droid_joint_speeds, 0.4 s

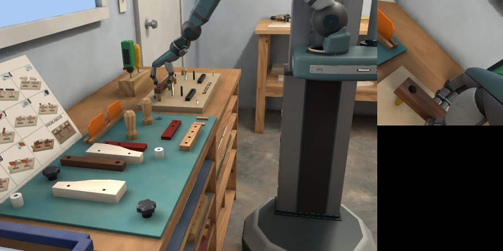R joints 92 39 107 -4 -1, 52 -608 877, -1 -2 -100, -2 -100 2, 20, tips 15 29 124, 24 64 125, 7 64 125. Torso joints 636. Base. Camera 1373 -182 1284, -89 -22 -39, -23 97 -3

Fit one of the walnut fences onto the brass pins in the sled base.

[0.00, 0.02, -0.01, 0.00, -0.02, 0.95, 0.000, 0.000, 0.000, 0.000, 0.000, 0.000, 0.000, 0.000, 0.000, 0.000, 0.000, 0.000, 0.000]
